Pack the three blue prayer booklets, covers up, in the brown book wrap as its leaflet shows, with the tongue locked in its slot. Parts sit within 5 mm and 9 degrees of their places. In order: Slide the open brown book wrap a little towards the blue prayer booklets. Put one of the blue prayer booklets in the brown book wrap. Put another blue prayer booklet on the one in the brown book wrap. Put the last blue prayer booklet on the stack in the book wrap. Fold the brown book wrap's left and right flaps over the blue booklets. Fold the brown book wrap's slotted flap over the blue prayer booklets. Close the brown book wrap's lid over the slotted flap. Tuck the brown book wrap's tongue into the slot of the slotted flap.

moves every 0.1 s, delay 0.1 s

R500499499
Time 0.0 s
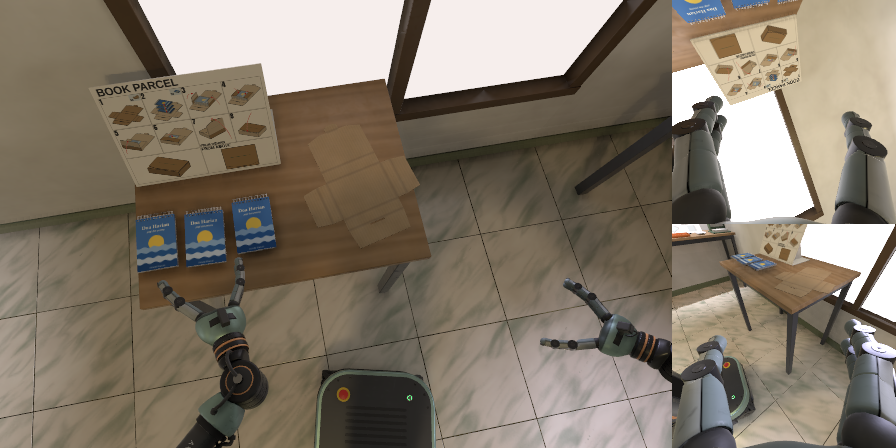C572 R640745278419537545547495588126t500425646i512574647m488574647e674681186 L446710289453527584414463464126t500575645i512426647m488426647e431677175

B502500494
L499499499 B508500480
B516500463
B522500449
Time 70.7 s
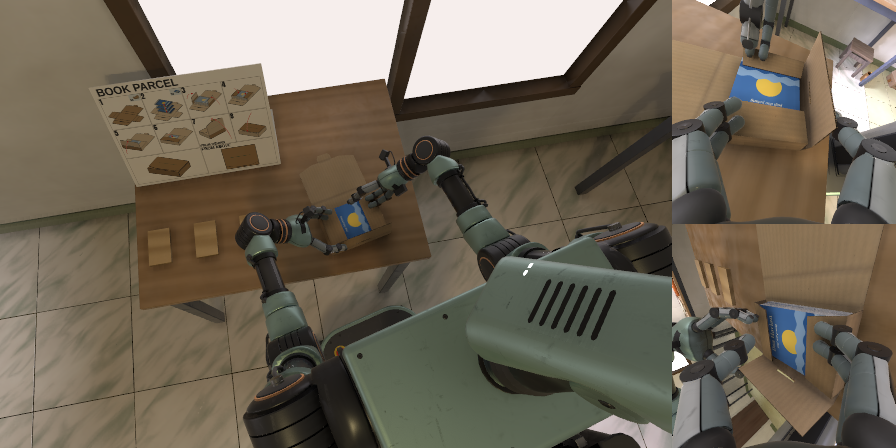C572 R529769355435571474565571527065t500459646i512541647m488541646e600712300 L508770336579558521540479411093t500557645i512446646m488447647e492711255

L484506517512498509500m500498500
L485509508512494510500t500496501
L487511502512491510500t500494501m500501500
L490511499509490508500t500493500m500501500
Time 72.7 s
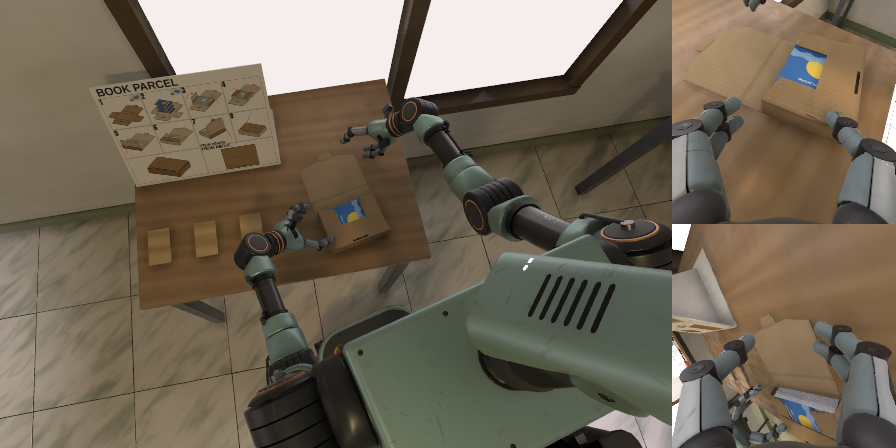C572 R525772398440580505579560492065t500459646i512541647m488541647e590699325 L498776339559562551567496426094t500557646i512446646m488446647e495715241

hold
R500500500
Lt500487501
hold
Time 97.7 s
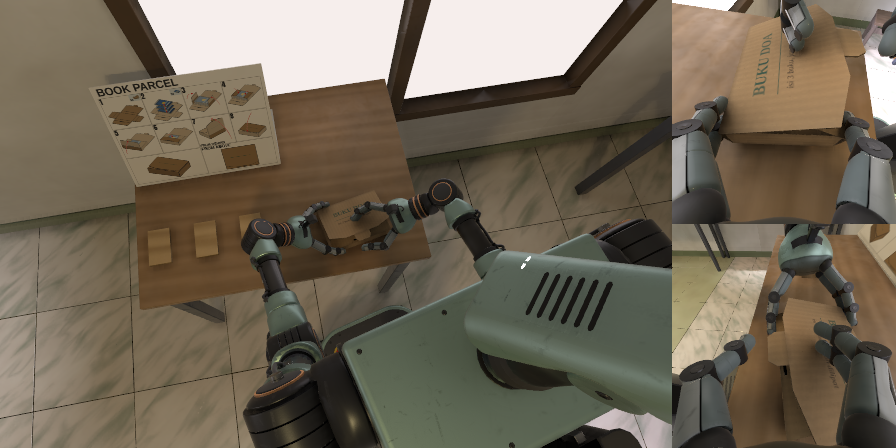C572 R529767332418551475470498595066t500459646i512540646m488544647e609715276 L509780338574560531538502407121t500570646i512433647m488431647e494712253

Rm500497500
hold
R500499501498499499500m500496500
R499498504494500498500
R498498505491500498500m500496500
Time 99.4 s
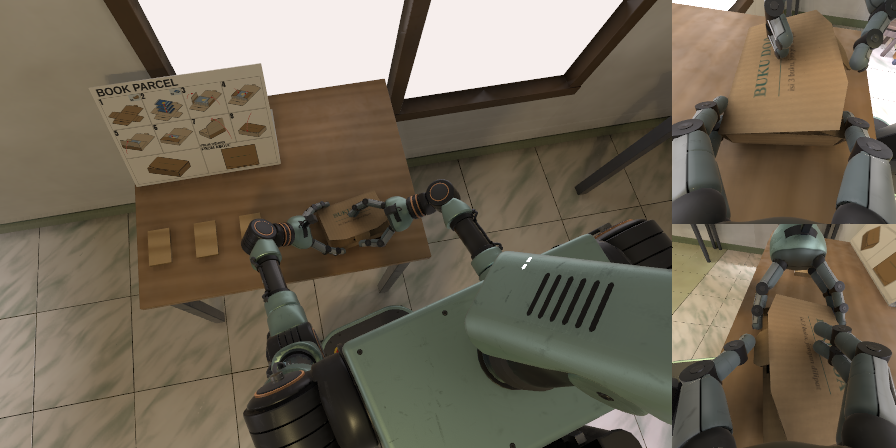C572 R527770336416550480469486594065t500459646i512540646m488541646e608715278 L509780338574560531538502407121t500570646i512433647m488431647e494712253

Rm500501501
Li500513502
R500500500502500501500t500499500m500500501
R500501502504500502500m500499500
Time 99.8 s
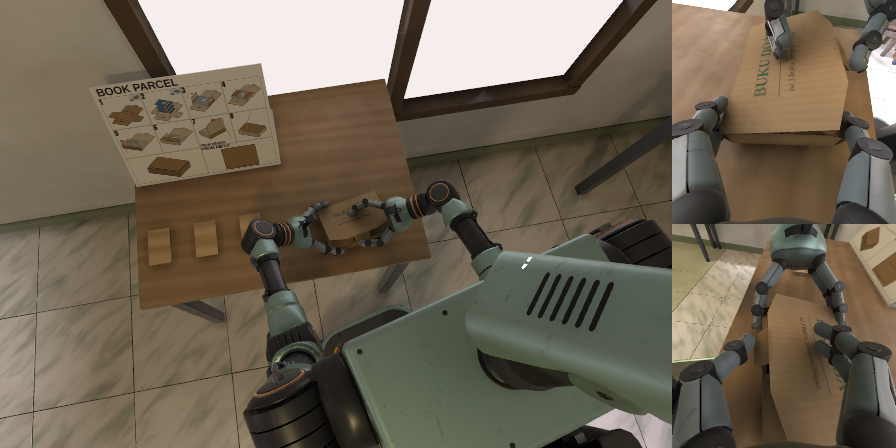C572 R527771336416550481470485594066t500459646i512540646m488542647e608715278 L509780338574560531538502407121t500570646i512433647m488431647e494712253

R499503503504500501500
R498503505m500499499
R498502505t500501500
R498502504m500499500
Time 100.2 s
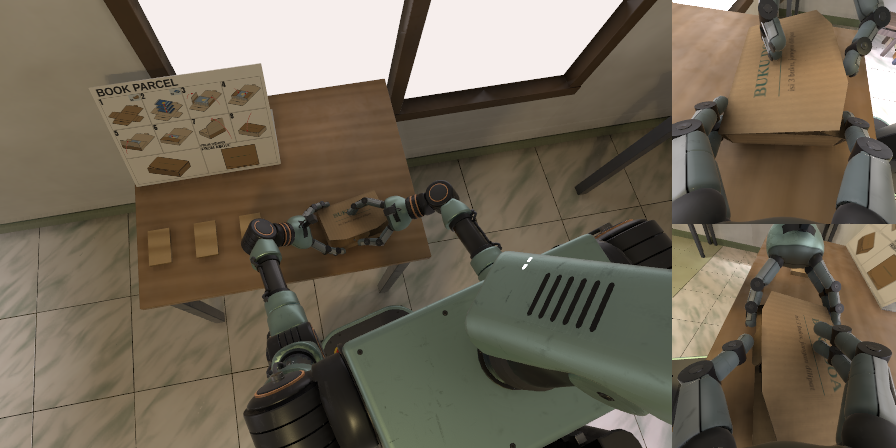C572 R527772337415550483470480593067t500457646i512540646m488541647e608715279 L509780338574560531538501407121t500570646i512433647m488431647e494712253

R499501503
R500501501t500502500
Rt500503500
hold
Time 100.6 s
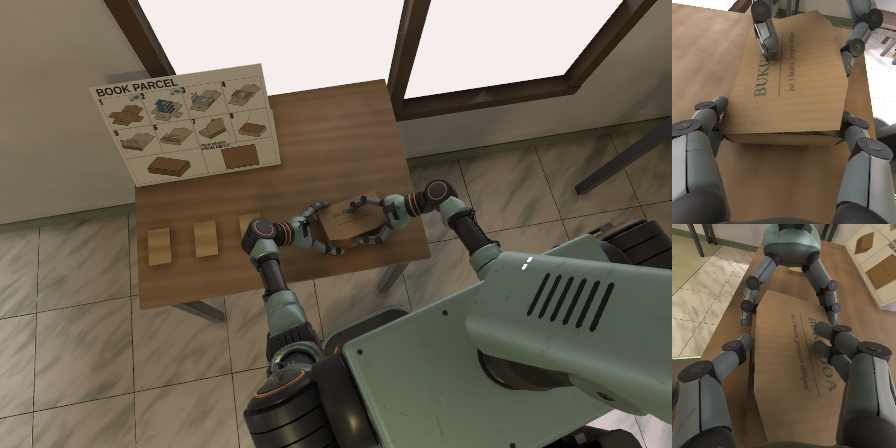C572 R526772339415550483470480593067t500457646i512540646m488540646e607715281 L509780338574560531538501407121t500570646i512433647m488431647e494712253

hold
hold
R500500499499501500500
Rt500503499
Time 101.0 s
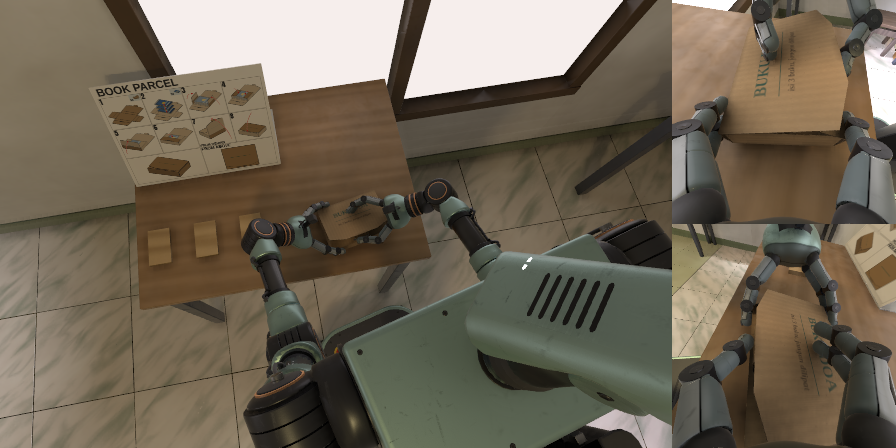C572 R526772339415550483470480593066t500458646i512540646m488540646e607715280 L509780338574560531538501407121t500570646i512433647m488431647e494712253

R500502499500500500500
R501503499501500501500
R502503499
R503503500t500502500
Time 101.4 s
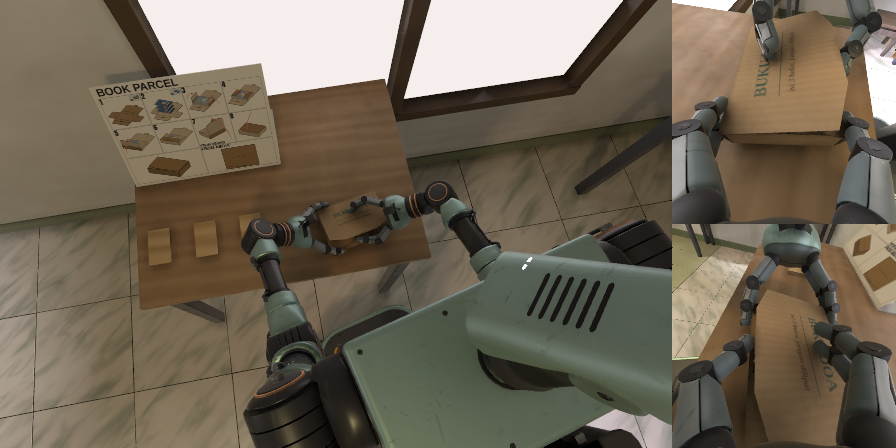C572 R526772338414548484470478593065t500459645i512540646m488541647e607715280 L509780338574560531538501407121t500570646i512433647m488431647e494712253

R505503501498500499500
R506503502497500498500
R507503502497500498500t500502501m500498500
R508503502497500498500m500497500 Li500514503m500508502
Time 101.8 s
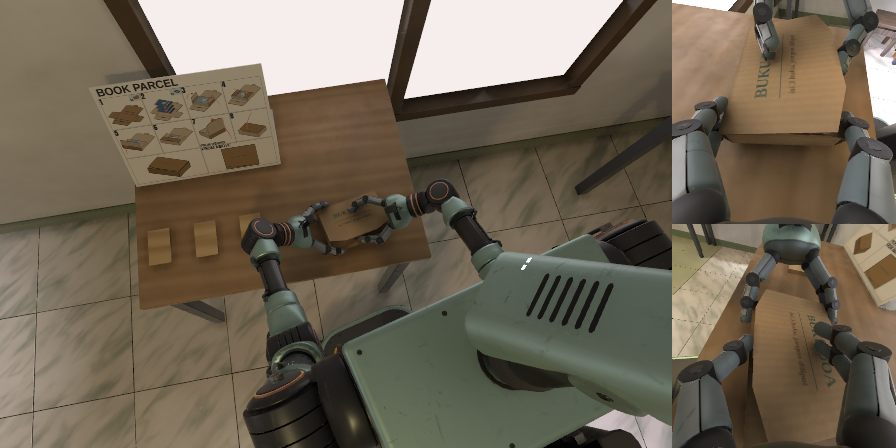C572 R527773339414549483470480593066t500458645i512540646m488542647e608715281 L509780338574560531538501407121t500570646i512433647m488431647e494712253

Rm500496500
R504502501
R503502500t500502500m500498500
Rt500505499i500497500m500496500
R503502500498501499500t500509499i500493500m500494500
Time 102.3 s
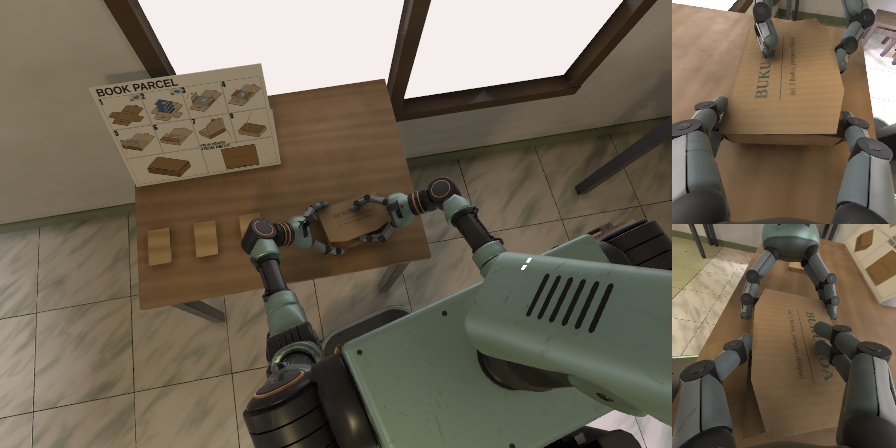C572 R529773340415549482469481593067t500457646i512540646m488543647e609715283 L509780338574560531538501407121t500570646i512433647m488431646e494712253

R505502500t500513498i500491499m500491499
R507503500498500498500t500509498i500495499m500493499
R508503500498500498500t500508499i500498500
R509503499t500505500i500501501m500493500
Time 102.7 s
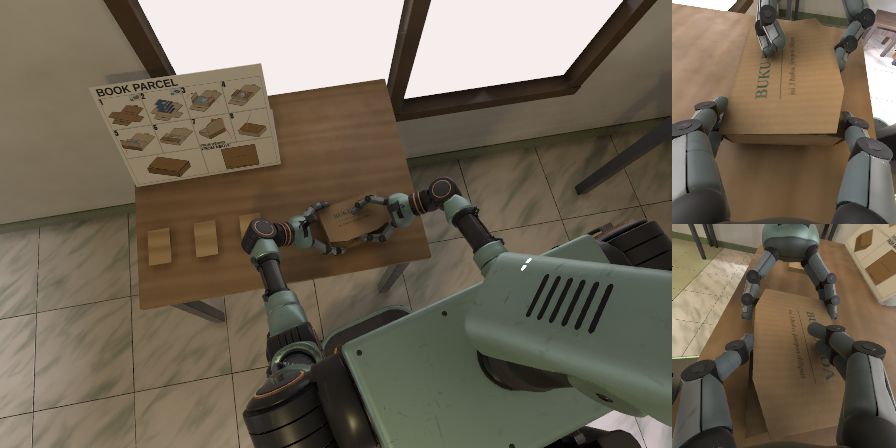C572 R529773340415549482469481593061t500461645i512533646m488544647e609715283 L509780338574560531538501407121t500570646i512433647m488431646e494712253

R509503496t500503500i500502501m500494500
R508503494t500501500i500503500m500495500
R505502494t500502500i500501500m500493500
Rt500498500i500504500m500494500
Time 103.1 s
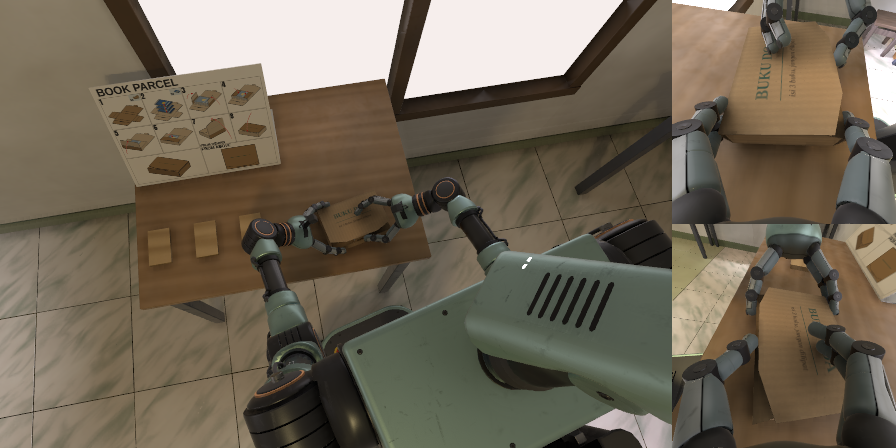C572 R532773339415549482470482593060t500463645i512534647m488545647e611715282 L509780338574560531538501408121t500570646i512433647m488431646e494712253

Rt500496500i500505500m500495500
Rm500494500
Rt500497500m500493499
Rm500492499
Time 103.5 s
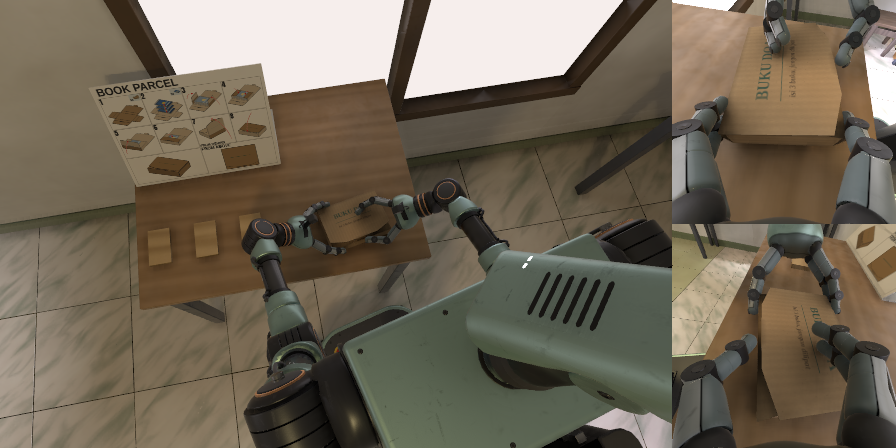C572 R532773339415550482470482594065t500460645i512539646m488545647e612715281 L509780338574560531538501408121t500570646i512433647m488431646e494712253

Rm500491499
R500499499500500500500m500490499
Rm500490500 L500499499
Rm500492500
Li500515504m500506502
hold
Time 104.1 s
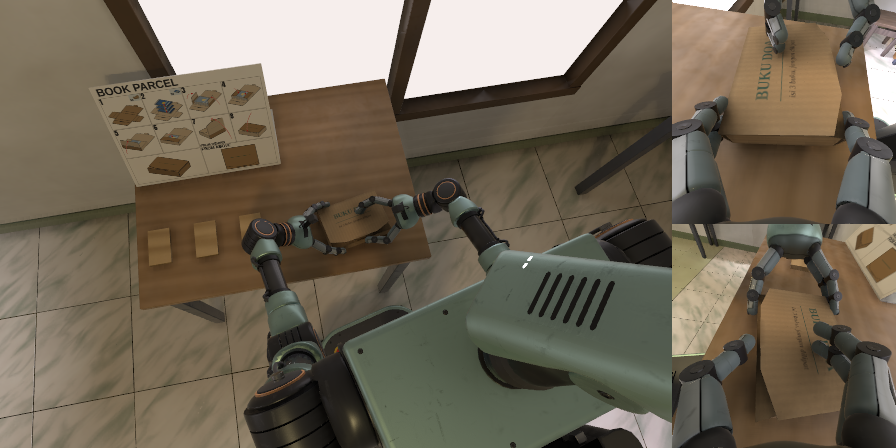C572 R532773339415549482470481594064t500459645i512540646m488539646e612715281 L509780338574560531538501407121t500570646i512433647m488431646e494712253

R501501497
R501502496498500499500
R502503496m500496500
R501502497498500499500
R501502497
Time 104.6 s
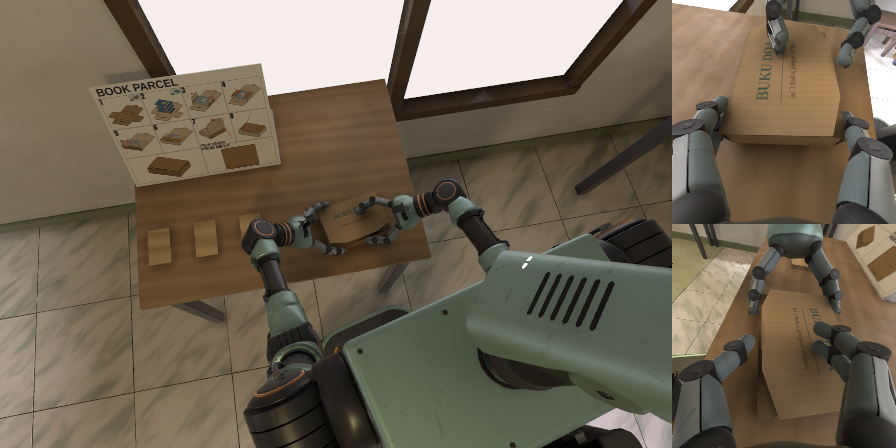C572 R532773338415550482470482594065t500459645i512540646m488540647e612715281 L509780338574560531538502408121t500570646i512433647m488431646e494712253

hold
hold
R503495486493503497500t500497500i500503500m500497500 Lt500494502i500508502m500503501
R506490474487507495500m500498500 Lt500499500i500500501m500500501
R507492471490506496500 Lt500501500i500498500m500498500
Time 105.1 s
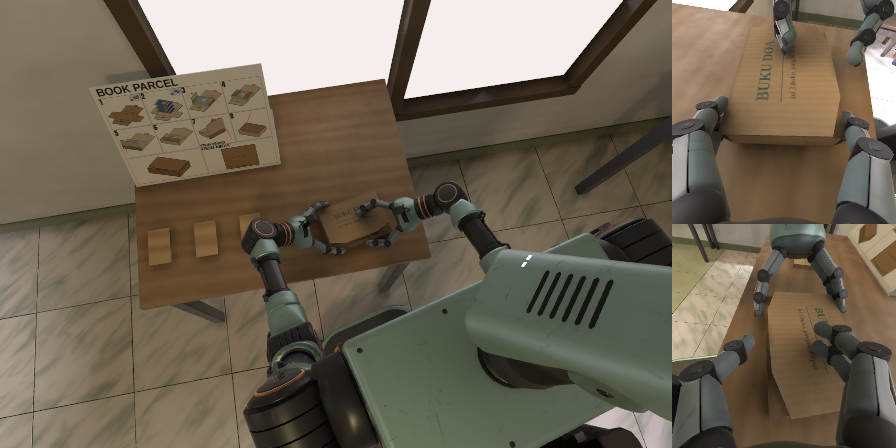C572 R533772335416551482473490596066t500457646i512541646m488539647e612715279 L509780338574560531538501408122t500571646i512433647m488431646e494712253

R507497475496502498500m500501500 Lt500502500i500497500m500498500
R505501484 Lt500504500i500497500m500498500
R502505494499500500500m500501500 Lt500507498i500494498m500494498
R500507500 Lt500507498i500494498
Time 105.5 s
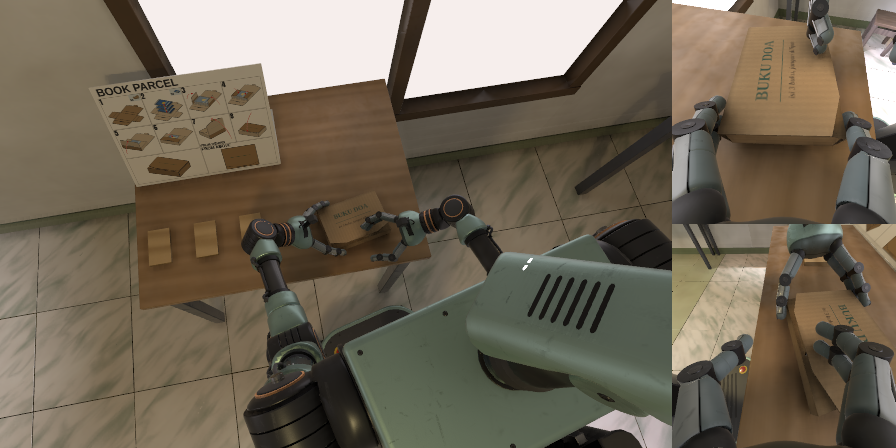C572 R536771326417552482476496597069t500456645i512542646m488542647e615714269 L509780338574560531538501407126t500575645i512428647m488426646e494712253

R499506502 Lt500505498m500496499
R500505502 Lt500501500m500499500
R500506500m500502501 Lt500499500
Rm500504501
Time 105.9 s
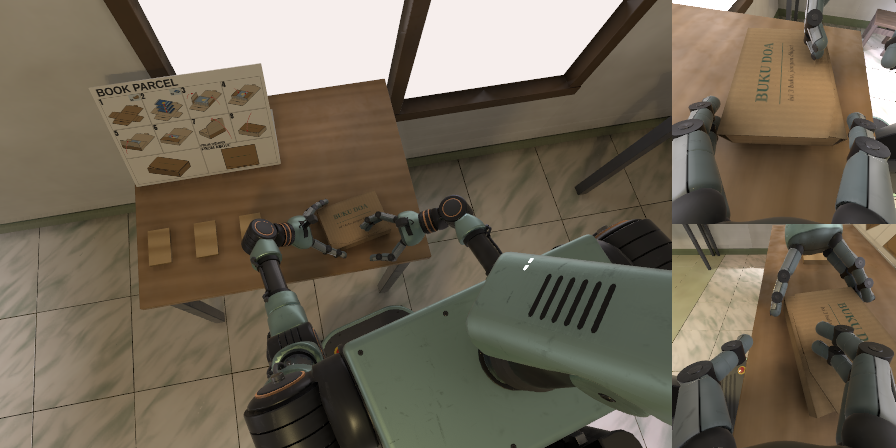C572 R535773327416552482477496597068t500456645i512542646m488539646e615714270 L509780338574560531538502407126t500580643i512423645m488422644e494712253

Lt500499500
Rm500506501
hold
R501504500t500497500i500504500m500511501 L499499500t500503498i500496497m500498498
R502498500t500489500i500512500m500521501 L494496498t500508495i500491494m500493495
R505489502t500486500i500515500m500529499 L487492495
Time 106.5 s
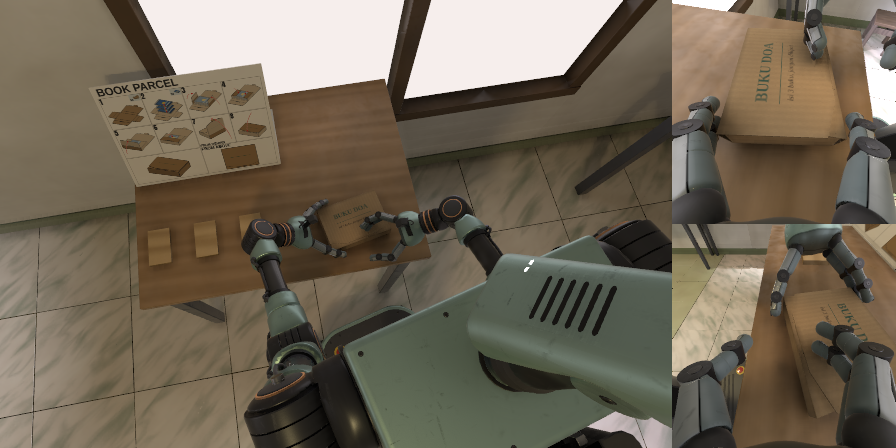C572 R535773327416551482477495597069t500455646i512543646m488539646e615714270 L509780338574560531538502407126t500579643i512423645m488422644e494712253

R511477505m500526498 L479485491
R519468507t500494500m500505499 L473477488
R526465508m500494500 L470471486
R530465510 L468468486
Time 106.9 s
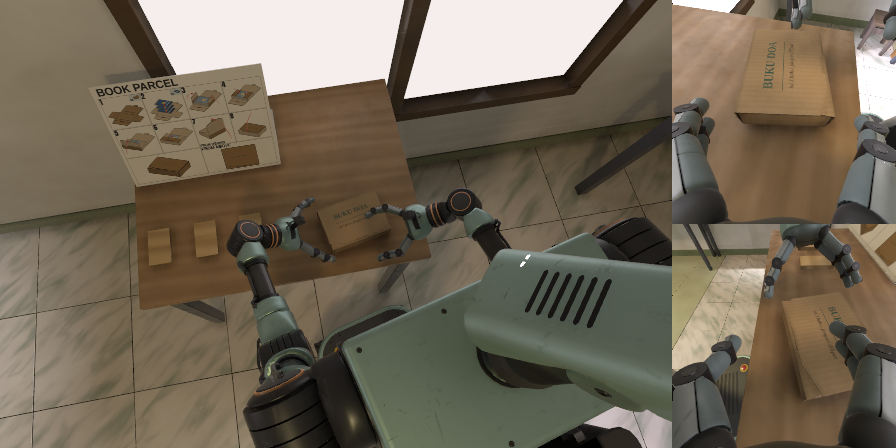C572 R540765330417552482477497597103t500442646i512557647m488567646e621714270 L500774334574560531538502407126t500587639i512415640m488415640e489713248

R527473510 L473472489
R522480509 L479479491
R512489505m500499501 L489489495
hold
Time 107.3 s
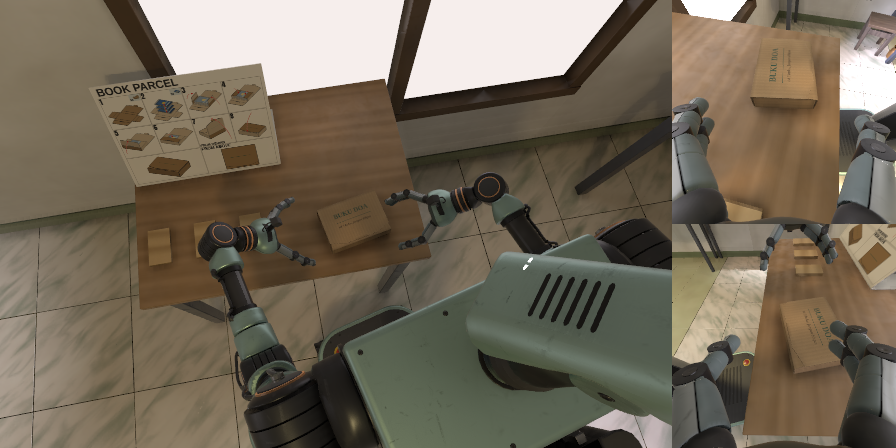C572 R552753334417553481477497597100t500441646i512558646m488559646e636710275 L488762329574560531538502407126t500587638i512414639m488415640e481712242

hold
Rm500499500
hold
R501500499
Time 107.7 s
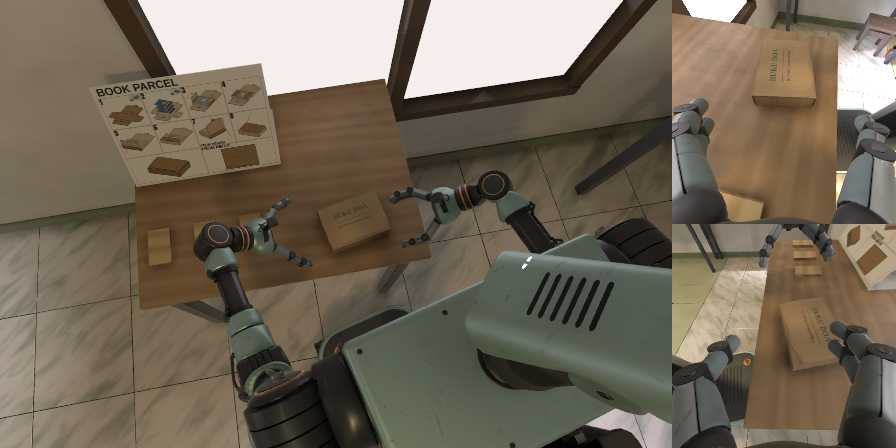C572 R552752335417552481476497597100t500441646i512558646m488558647e638710276 L487761329574560531538502407126t500587638i512414639m488415640e480712241

hold
hold
R500499499
hold
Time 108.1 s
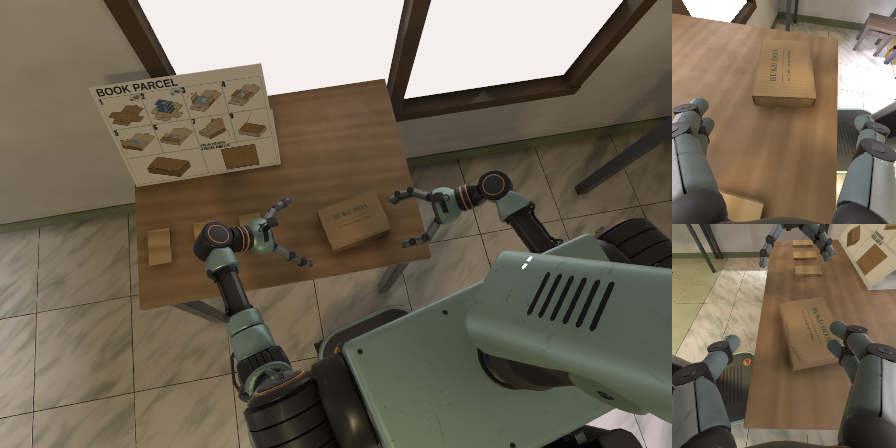C572 R553752335417552481476497597100t500441646i512558646m488558647e638710276 L487761329574560531538502407126t500587638i512414639m488415640e480712241

done
